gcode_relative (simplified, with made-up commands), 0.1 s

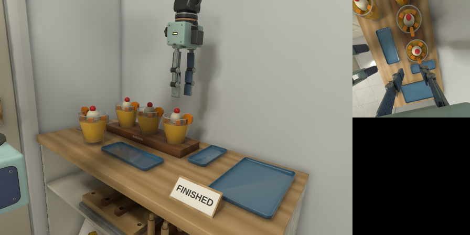R 542 -45 214, 1 0 -100, 100 1 1, 50. Base. Camera -2 -445 298, 77 59 -25, 62 -78 6

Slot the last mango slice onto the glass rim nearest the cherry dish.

G91 G1 X-19.7 Y1.0 Z9.1 A0.0 B0.0 C0.0 S60.0
